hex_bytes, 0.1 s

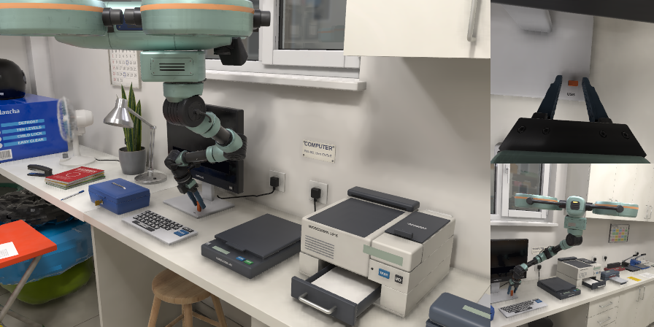R -191 640 1695, 35 88 33, 69 0 -72, 40. Camera 685, 0 26 96, 100 0 0

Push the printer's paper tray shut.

8008007B7800800800806
